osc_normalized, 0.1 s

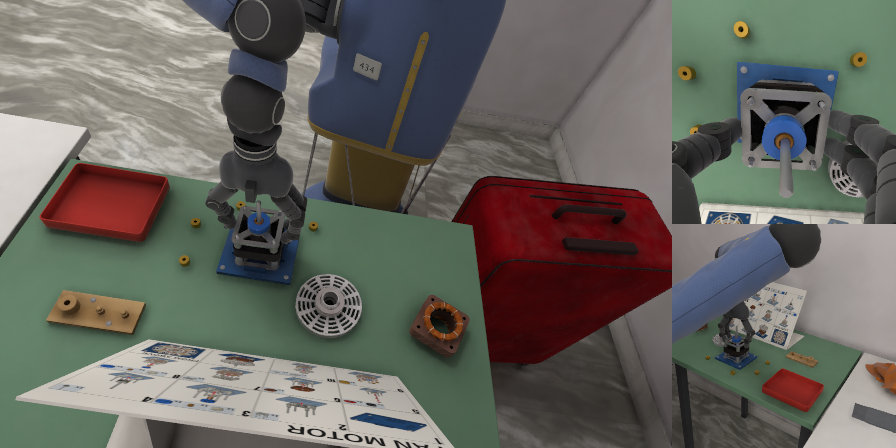R 614 -123 95, 0 0 -100, -22 98 1, 80, tips 0 -52 176, 15 51 178, -15 51 178. Base. Camera 1002 61 688, -60 -7 -80, -29 95 13

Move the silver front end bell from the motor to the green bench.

[0.001, -0.001, 0.016, 0.000, 0.000, 0.000, 0.15, 0.000, 0.007, 0.000, 0.000, -0.007, -0.001, 0.000, -0.007, -0.001, 0.000, 0.000, 0.000]
